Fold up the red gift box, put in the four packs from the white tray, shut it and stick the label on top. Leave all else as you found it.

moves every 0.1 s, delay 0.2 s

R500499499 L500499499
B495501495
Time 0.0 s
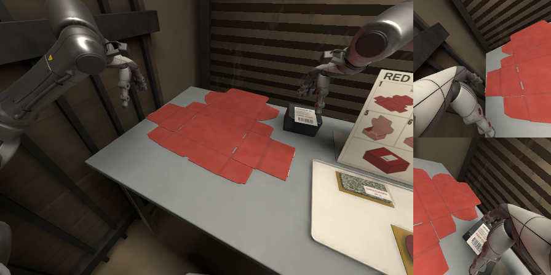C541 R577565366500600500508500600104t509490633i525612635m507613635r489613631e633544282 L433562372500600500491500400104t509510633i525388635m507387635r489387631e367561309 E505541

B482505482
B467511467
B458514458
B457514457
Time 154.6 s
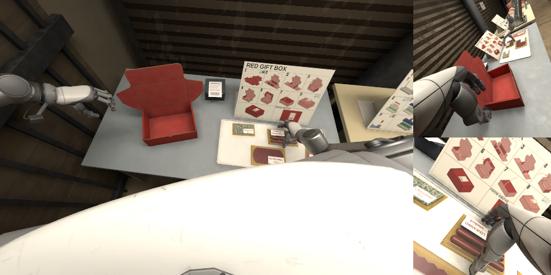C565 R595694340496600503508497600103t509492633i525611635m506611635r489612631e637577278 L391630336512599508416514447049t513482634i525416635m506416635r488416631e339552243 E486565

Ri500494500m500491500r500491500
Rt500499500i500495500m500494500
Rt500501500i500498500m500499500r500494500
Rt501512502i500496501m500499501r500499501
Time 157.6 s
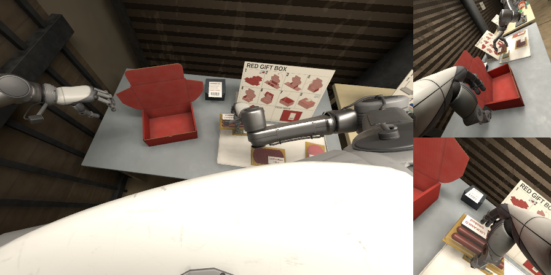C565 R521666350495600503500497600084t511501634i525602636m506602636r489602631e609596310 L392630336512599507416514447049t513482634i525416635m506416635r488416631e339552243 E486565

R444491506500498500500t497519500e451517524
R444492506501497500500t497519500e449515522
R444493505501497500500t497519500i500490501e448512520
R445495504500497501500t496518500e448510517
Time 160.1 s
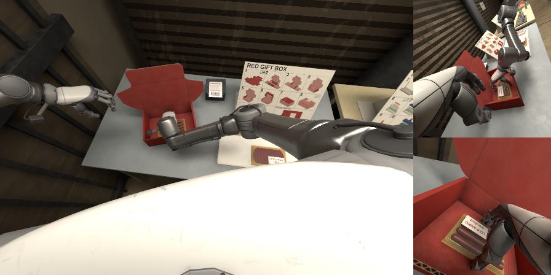C565 R441694354495600502482497598090t510498634i525604635m507604636r489604631e533617317 L392630336512599508416514447049t513482634i525416635m506416635r488416631e340552243 E486565

Rt499493500i500504500r500507500
Ri500503500
Rt500499500
Ri500503499
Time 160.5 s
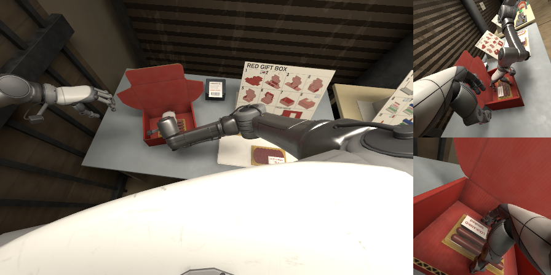C565 R441694354495600502482497598102t509491633i525608636m507611636r489611631e533617317 L392630336512599508416514447049t513482634i525416635m506416635r488416631e340552243 E486565

hold
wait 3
R502499499
hold
hold
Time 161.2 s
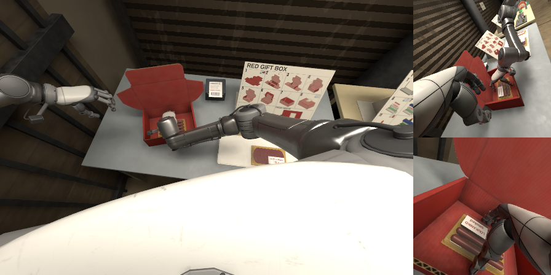C565 R441694354495600502482497598103t509491633i525611635m507611636r489612631e533617317 L392630336512599508416514447049t513482634i525416635m506416635r488416631e340552243 E486565

hold
R502478499
R502458498e509487516
R502449497e509484519
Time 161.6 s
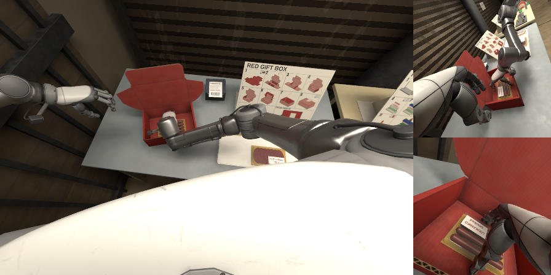C565 R442691353495600502482497598103t509491633i525611635m507611636r489612631e535616318 L392630336512599508416514447049t513482634i525416635m506416635r488416631e340552243 E486565

R504452497t500498500i500502500m500502500r500502500e508485517
R514459498499501500500t499495498i500505498m500505498r500505498
R525467500499503500500t499493496i500506496m500507496r500507497
R540477501500505499500i500508496
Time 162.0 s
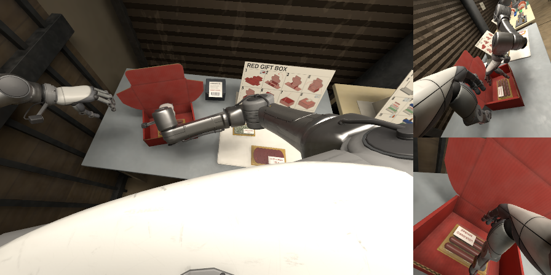C565 R444671353495600502483497598104t509489633i525612635m507614635r489614631e540610325 L392630336512599508416514447049t513482634i525416635m506416635r488416631e340552243 E486565

R550485502500505499500i500504497e541496504
R555490502500506500500e546495502
R556492501500506500500e547496498
R555496497500506500500e546497494
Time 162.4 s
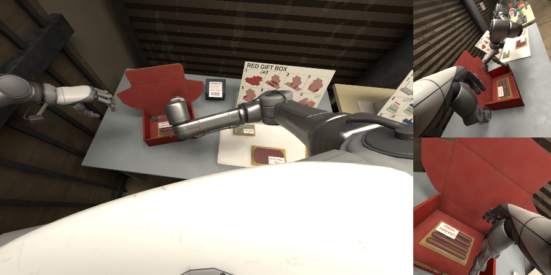C565 R463664354495600503490497599104t508484631i525618631m507619632r489619628e557609326 L392630336512599508416514447049t513482634i525416635m506416635r488416631e340552243 E486565

R553499493500505500500e545497490
R552503489500504499500e544497487
R552506487499504499500e544497484
R551511483499503500500e543497481
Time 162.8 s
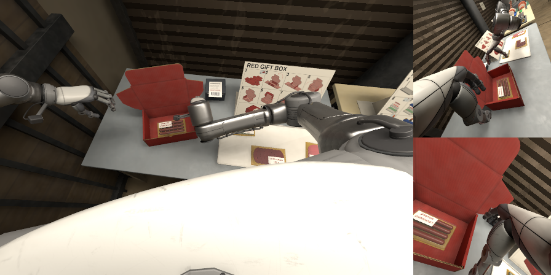C565 R485663351495600504497496600104t508484629i525618631m507619632r489619628e577608322 L392630336512599508416514447049t513482634i525416635m506416635r488416631e340552243 E486565

R550513480500503500500e542496478
R550514479e541494476
R549515479500502499500e540492476
R549516478500502500500e538490475
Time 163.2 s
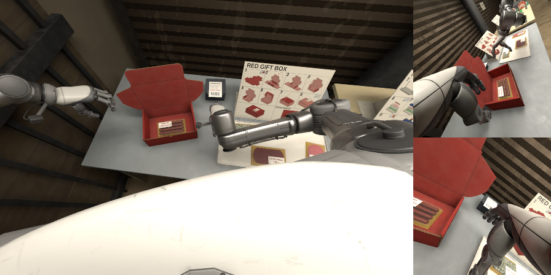C565 R506669344495600504501496600104t508484629i525618631m507619632r489619628e596606312 L392630336512599508416514447049t513482634i525416635m506416635r488416631e339552243 E486565

R549515478500503500500e538488474
R549514478e536486473
R548514478499502500500e534483474
R548513478499503500500e531481475
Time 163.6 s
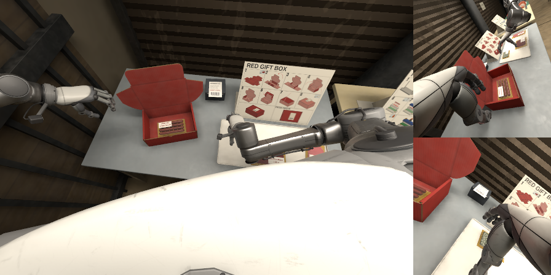C565 R526675335495600504505496600104t508484629i525618631m507619632r489619628e612601301 L392630336512599508416514447049t513482634i525416635m506416635r488416631e339552243 E486565

R547511479e529479476
R546508479500502500500e526478477
R546506480500502500500e525476478
R545506480500502500500e523475479
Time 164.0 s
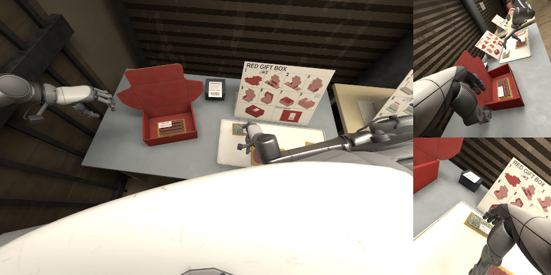C565 R546680326495600503508497600104t508484629i525618631m507619632r489619628e625592290 L391630336512599508416514447049t513482634i525416635m506416635r488416631e339552243 E486565

R545506480500502500500e520474481
R545505479500502500500e518474481
R542504480500502500500e515476484
R527503488
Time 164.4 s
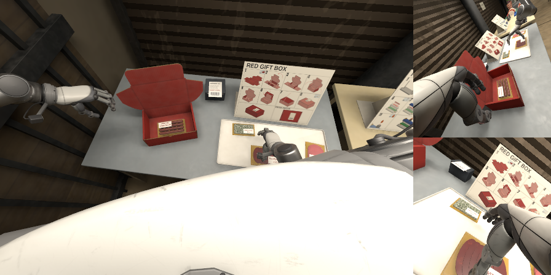C565 R565682318495600504511497599104t508484629i525618631m507619632r489619628e634581281 L391630336512599508416514447049t513482634i525416635m506416635r488416631e339552243 E486565

R510501496500501500500
hold
hold
R499499499
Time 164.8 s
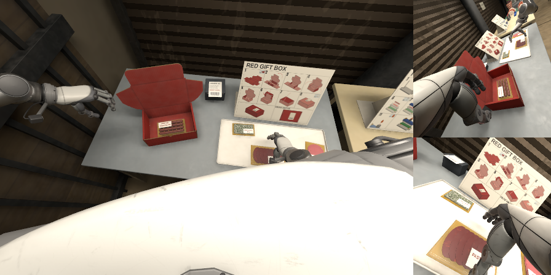C565 R572683315495600504512497599104t508484629i525618631m507619632r489619628e637577279 L391630336512599508416514447049t513482634i525416635m506416635r488416631e339552244 E486565

hold
hold
R499500498
hold
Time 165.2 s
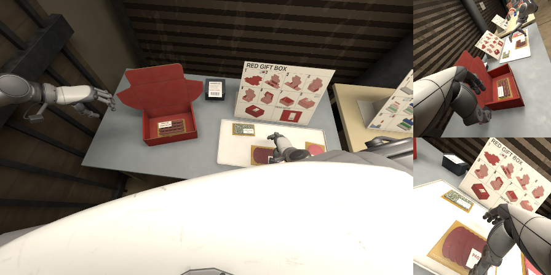C565 R572683315495600504512497599104t508484629i525618631m507619632r489619628e637577279 L391630336512599508416514447049t513482634i525416635m506416635r488416631e339552244 E486565

hold
hold
R500510496
R499521493
R499525494
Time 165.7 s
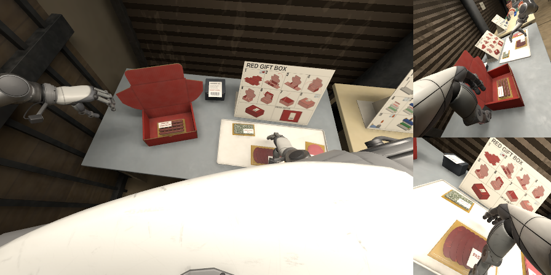C565 R571684315495600504512497599104t508484629i525618631m507619632r489620628e636579278 L391630336512599508416514447049t513482634i525416635m506416635r488416631e339552243 E486565

R500521498
R501512503
R501503506
R501499507
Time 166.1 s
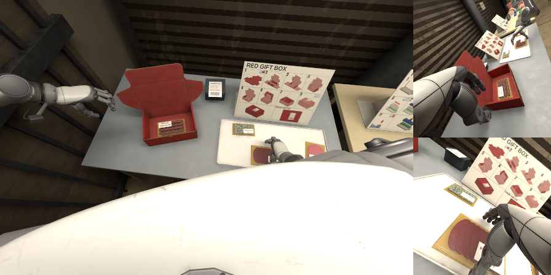C565 R571693314495600504512497599104t508484629i525618631m507619632r489619628e634585277 L391630336512599508416514447049t513482634i525416635m506416635r488416631e339552244 E486565

R501500506
R501503501
R500506495e497504502
hold
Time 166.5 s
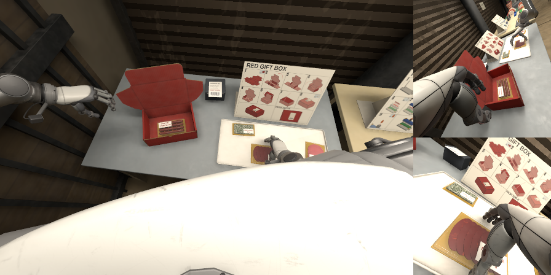C565 R571694316495600504512497599104t508484629i525618631m507619632r489620628e634585277 L391630336512599508416514447049t513482634i525416635m506416635r488416631e339552244 E486565

hold
R500500499
Rt500503502i500498502m500497502r500495502
Rt501506504i500494504m500494504r500491503
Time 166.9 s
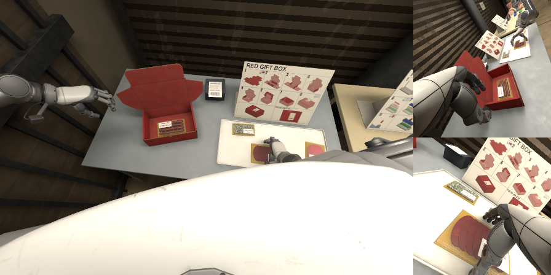C565 R571696315495600504512497599104t508484629i525618631m507619632r489620628e633586278 L391630336512599508416514447049t513482634i525416635m506416635r488416631e339552244 E486565

Rt501509504i500491504m500491503r500494502
Rt501509503m500494502r500496501
Rt500503501i499500500m500494501r500495500
Rr500498500
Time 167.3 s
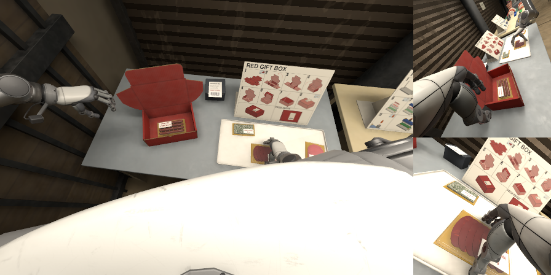C565 R571695315495600504512497599104t508487632i525613635m507613635r489612631e633586278 L391630336512599508416514447049t513482634i525416635m506416635r488416631e339552244 E486565

Rt500502501i500501500
Rr500500501
hold
Rm500499500
Rt500511503i500495502m500497501
Rt500519505i499490503m500494501r500498500
Rt500525505i499487503m500492501r500497501
Rt500524504m500492501r500496501
Rt500523504
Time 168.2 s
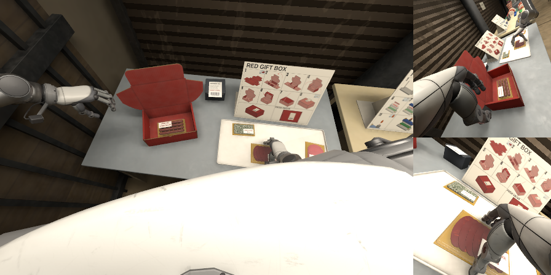C565 R571695315495600504512497599104t509488633i525613635m507612635r489612631e633586278 L391630336512599508416514447049t513482634i525416635m506416635r488416631e339552244 E486565

Rt500523504
Rt500523504
Rt500523504
Rt500523504
R501494499t500523504
R501481499t499523504
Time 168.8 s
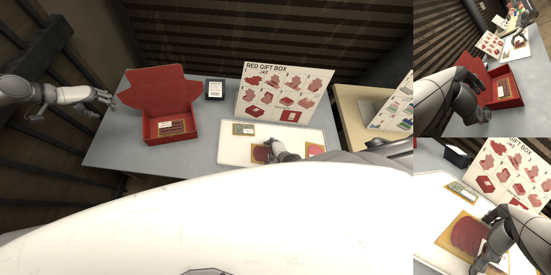C565 R571695315496600504512497599104t509489633i525612635m507612635r489612631e633586278 L391630336512599508416514447049t513482634i525416635m506416635r488416631e339552244 E486565

R494473502t499522504
R482474507500499500500t499522504
R467479513t499522504e491508517
R455485519500498500500t499523504e483519523
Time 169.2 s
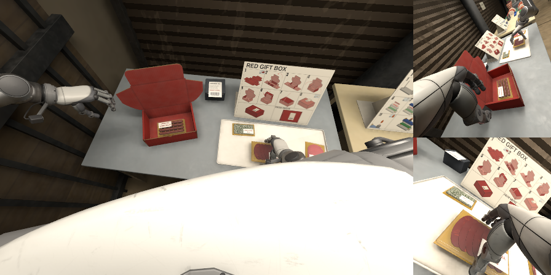C565 R568687317495600504512497599104t509489633i525612635m507612635r489612632e634582279 L391630336512599508416514447049t513482634i525416635m506416635r488416631e339552244 E486565

R449488522500497500500t499523504e477526525
R448488523500497500500t499523504e474527526
R449488522500498500500t499523504e471527527
R448486521501498500500t499523504e468525528
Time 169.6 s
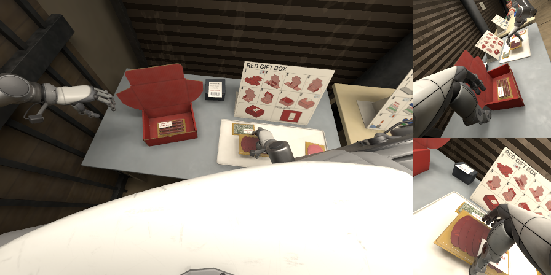C565 R548681325495600503509497600104t509489633i525612635m507611635r489612632e626591289 L391630336512599507416514447049t513482634i525416635m506416635r488416631e339552243 E486565

R449485521501497500500t499522504e466522529
R449484521500497500500t499522504e464520529
R450483522500498500500t499522504e462518530
R450483521500498500500t499523504e460514530
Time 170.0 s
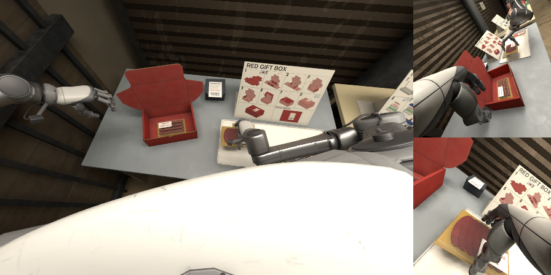C565 R526675335495600503505497600104t509489633i525612635m507611635r489612632e612601301 L392630336512599508416514447049t513482634i525416635m506416635r488416631e339552243 E486565

R450483521501497500500t499522504e458511529
R450482522501497500500t499522504e457509528
R450483521500497501500t498522504e456507527
R450484520500498501500t498522504e455504526
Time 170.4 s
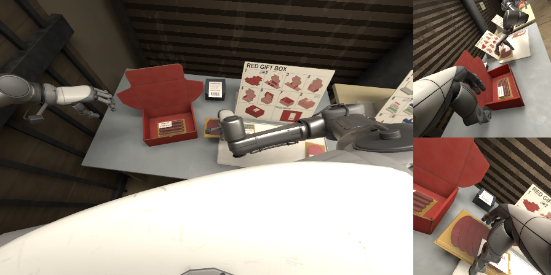C565 R505669344496600503501497600104t509489633i525612635m507611635r489612632e594607313 L392630336512599508416514447049t513482634i525416635m506416635r488416631e339552243 E486565

R449486518501497500500t498522504i500489503e453502523
R449490514501496500500t498522504e452502519
R449495509500496500500t498522504m499492501e452503515
R448500505500496501500t498522504e452503511
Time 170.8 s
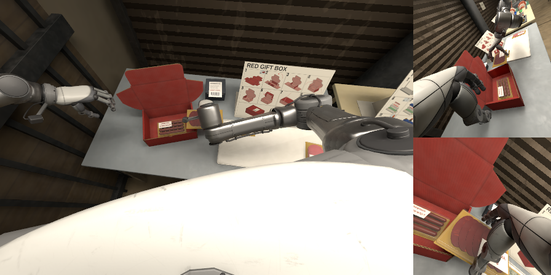C565 R482664352496600503497497600104t509489633i525612635m507612635r489612632e575608322 L392630336512599508416514447049t513482634i525416635m506416635r488416631e340552243 E486565

R447504501501495501500t498522504e451503508
R447508498501494501500t498522504e451503504
R448512496500493501500t498522504e453504500
R452514496500494501500t498522504e455503497
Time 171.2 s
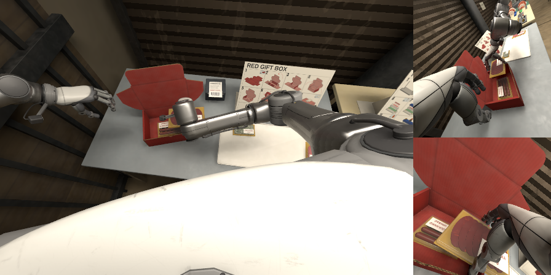C565 R459666353495600503489497599104t509489633i525612635m507611635r489612632e554610325 L392630336512599507416514447049t513482634i525416635m506416635r488416631e340552243 E486565

R464520497501496501500t498522504e464504494
R479529499501498501500t498522504i499488503e476507490
R491535502t498522504e484509488
R497537503t498522504e487510488
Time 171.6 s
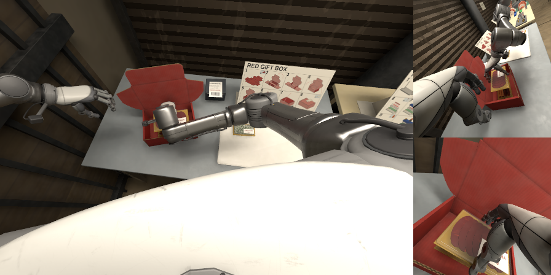C565 R443675352495600502483497599104t509489633i525612635m506611635r489612632e539612323 L392630336512599508416514447049t513482634i525416635m506416635r488416631e340552243 E486565

R499533502t498522504e490509489
R501525500t498522504m500492501
R502514499t499511503i500494502m500496501r500498500
Rt500501500i500499500m499500500r501500500
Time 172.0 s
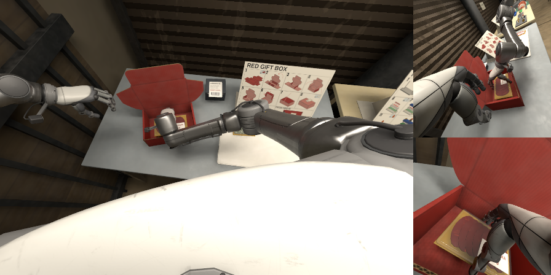C565 R441689353495600502483497599104t509489633i525612635m506611635r489612632e534615318 L392630336512599508416514447049t513482634i525416635m506416635r488416631e340552243 E486565

Rt500500499i500501500m500501500r500501500
Rt500501500
Rt499491496i500499500r500506497
Rt498493497i500494502m500497500r500502499
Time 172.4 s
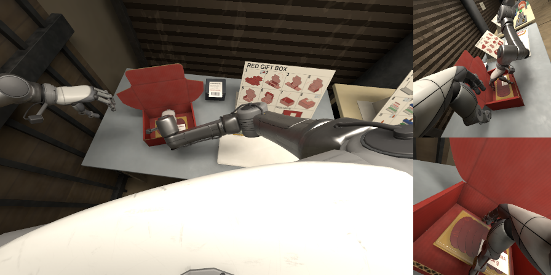C565 R441690354495600503483497599104t508485631i525612635m506612636r489612631e534616318 L392630336512599508416514447049t513482634i525416635m506416635r488416631e340552243 E486565

Rt497502500i499491502m500495500r500497501
Rt498509504i499492502m500494501r500492502
Rt498509503i500493501m500495500r500493501
Rt498509503i500492502r500495500
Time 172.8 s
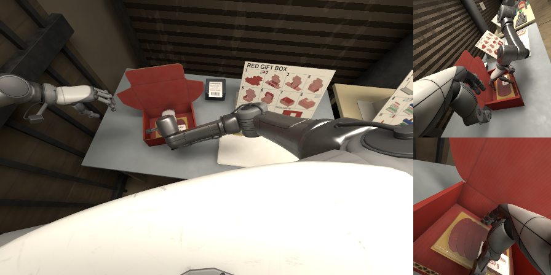C565 R441690353495600503483497599104t508481629i524606637m506607636r489611631e534616318 L392630336512599508416514447049t513482634i525416635m506416635r488416631e340552243 E486565

Rt498509503
Rt498510503r500498500
Rt498509503
Rt498509503
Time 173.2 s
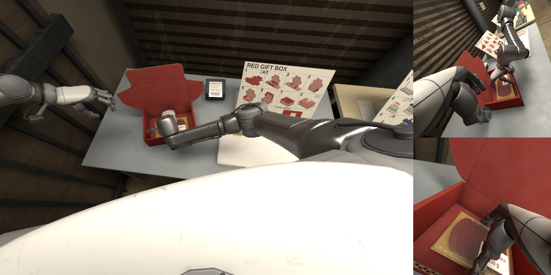C565 R441690354495600502483497599104t508482629i525605637m506606636r489606631e534616318 L392630336512599508416514447049t513482634i525416635m506416635r488416631e340552243 E486565

Rt497509503r500497500
R501489499t497509502m500498500
R501469498t497508502
R502454497500499500500t497506502e509486516
R505451496500498500500t497504502i500507497m500508498r500515497e510483519
R513458498500495499500t497499500i500505499m500504500r500511500
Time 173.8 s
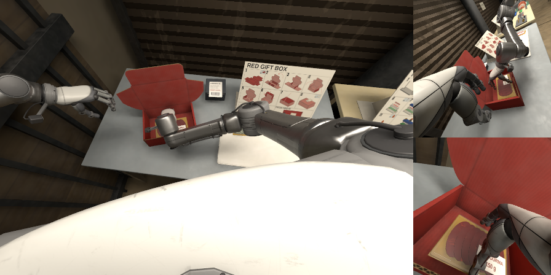C565 R442682353494600502483497599096t509489632i524599638m506604636r489603631e537613321 L392630336512599508416514447049t513482634i525416635m506416635r488416631e340552243 E486565

R525471500500489499500t498482492i500514496m500508499r500507500
R535481502500485499500t498486493m500504500
R542488502500482500500t500495496e552480515
R544491502499481500500t501506502m500501500e555476513
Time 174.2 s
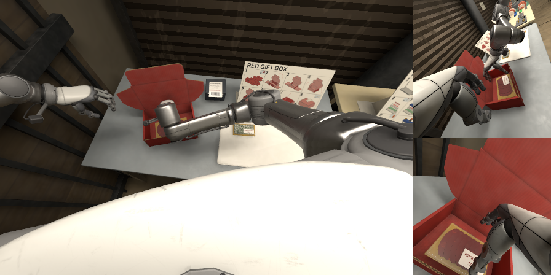C565 R449667353495600502472496596104t508480629i524607637m507612635r489615631e551607328 L392630336512599508416514447049t513482634i525416635m506416635r488416631e340552243 E486565

R545492502499480500500t501509505e555473509
R545492501500481500500t500506503i501502499m500499500e553472505
R547493499500483500500t500509501i500498500m500497500e552472501
R549495496499485499500t500503501i501505498m500501500e550473497
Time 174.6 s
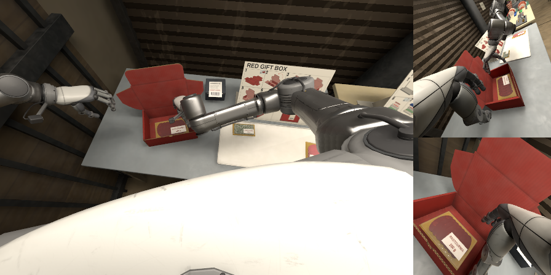C565 R466663354495600501447496585104t508484631i524609636m507613635r489615631e573597332 L392630336512599508416514447049t513482634i525416635m506416635r488416631e339552243 E486565

R550497494499487500500t500505502i500504499m500500501e548474492
R552500491499489500500t500501501i501508497m500502500e548476487
R554501487500491500500t500499500e547477483
R554502485500492500500
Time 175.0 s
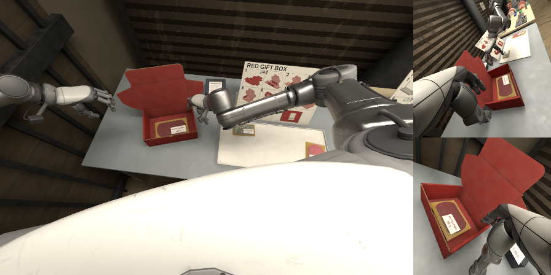C565 R486662352495600500430497571104t509491633i525609636m507613635r489615631e595586328 L392630336512599508416514447049t513482634i525416635m506416635r488416631e339552243 E486565

R555503484499494500500
R555504484499494500500
R555503483499494500500
R555503483500495500500
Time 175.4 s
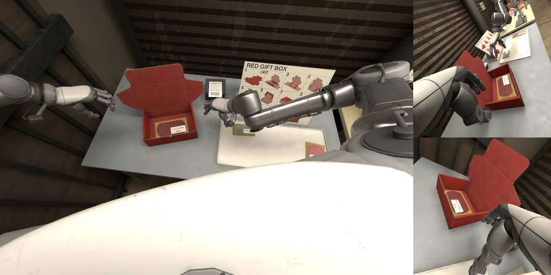C565 R509662346495600499423496564104t509489632i525609636m507614635r489615631e614577317 L392630336512599508416514447049t513482634i525416635m506416635r488416631e339552243 E486565

R555503483500495500500
R554504484500495500500
R554504484499494499500
R555504483499494499500
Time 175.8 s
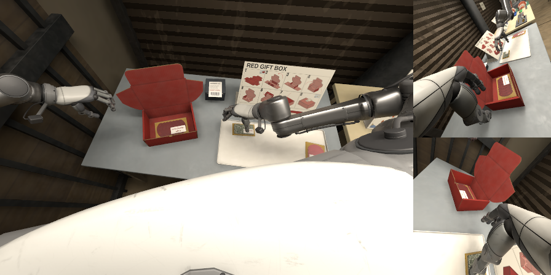C565 R532664339495600499418496557104t509488632i525609636m507614635r489615631e629568302 L391630336512599508416514447049t513482634i525416635m506416635r488416631e339552243 E486565

R554503484500495500500
R554504483500495500500
R555504483500494500500
R555504483500494500500
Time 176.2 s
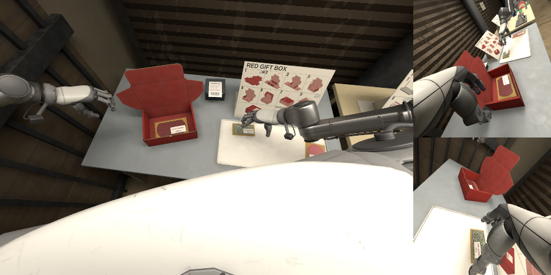C565 R555665333495600499413497550104t509488632i525609636m507614635r489615631e638559287 L391630336512599508416514447049t513482634i525416635m506416635r488416631e339552243 E486565

R554504483499495500500
R554504483499495500500
R554503483500495499500
R554503483500495499500
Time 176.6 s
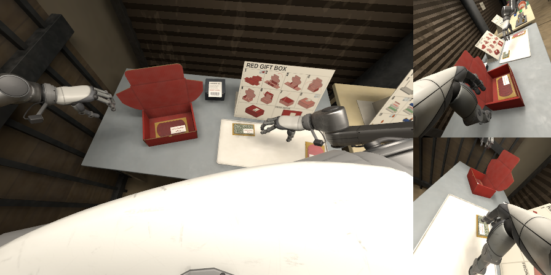C565 R578667326495600498409497542104t509488632i525609636m507614635r489615631e643553274 L391630336512599508416514447049t513482634i525416635m506416635r488416631e339552243 E486565

R554504483500495500500
R554504483500494500500e502496488
R553504483500494499500
R551509483500495499500
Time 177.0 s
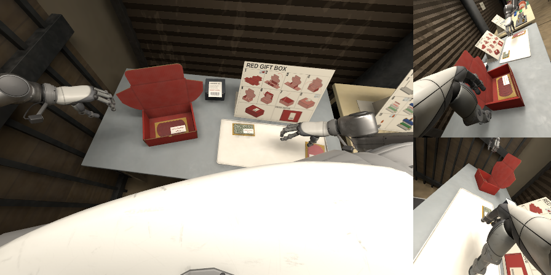C565 R602669319495600498406496535104t509488632i525609636m507614635r489615631e644550267 L391630336512599508416514447049t513482634i525416635m506416635r488416631e339552244 E486565

R545516485500496499500
R539524487500496499500
R534532489500496499500
R524529492
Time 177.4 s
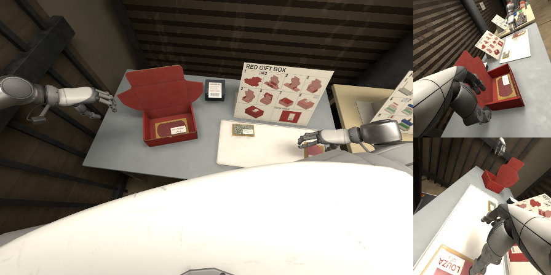C565 R622675313495600498404496528104t509488632i525609636m507614635r489615631e644557264 L391631336512599508416514447049t513482634i525416635m506416635r488416631e339553244 E486565

R510515496499499499500
hold
hold
R499498499
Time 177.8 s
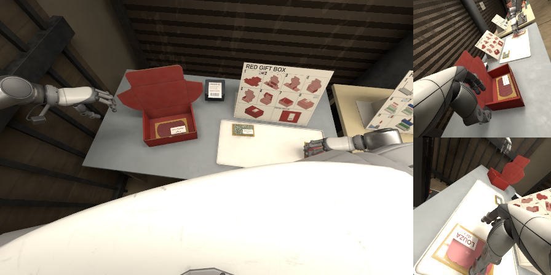C565 R630685311495600497403496525104t509488632i525609636m507614635r489615631e642566264 L391631336512599508416514447049t513482634i525416635m506416635r488416631e338553244 E486565

hold
hold
R500499500
hold
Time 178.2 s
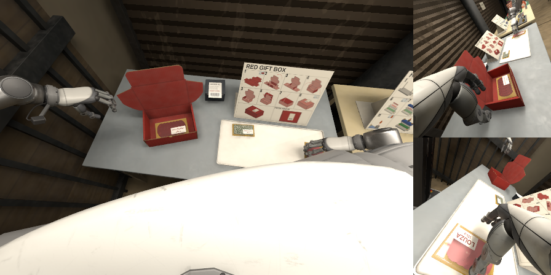C565 R631685311496600497403497525104t509488632i525609636m507614635r489615631e643566264 L391631336512599508416514447049t513482634i525416635m506416635r488416631e339553244 E486565

hold
R500499499
hold
R501501499
R504509497
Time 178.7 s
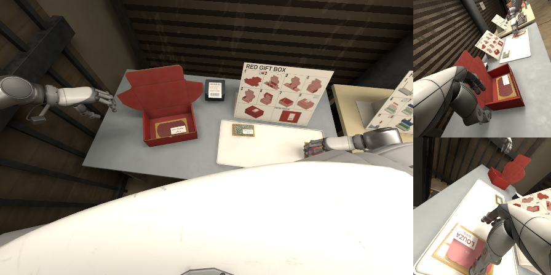C565 R631685311496600497403497525104t509488632i525609636m507614635r489615631e643566264 L391631336512599508416514447049t513482634i525416635m506416635r488416631e339553244 E486565

R508518495
R506522496
R502520499
R496512500
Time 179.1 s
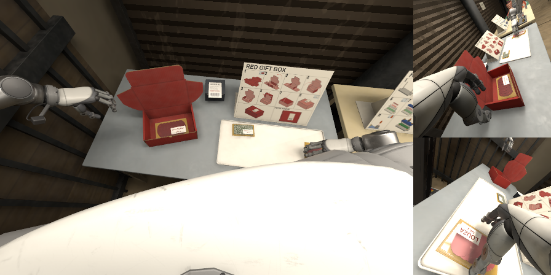C565 R633691310496600497403497525104t509488632i525609636m507614635r489615631e641573264 L391631336512599508416514447049t513482634i525416635m506416635r488416631e339553244 E486565

R492503501
R490499501
R491499501
R497504500
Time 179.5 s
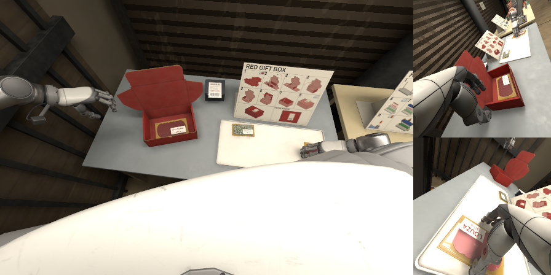C565 R631695311496600497403497525104t509488632i525609636m507614635r489615631e640576264 L391631336512599508416514447049t513482634i525416635m506416635r488416631e339553244 E486565

R503508498
hold
R502501498
hold
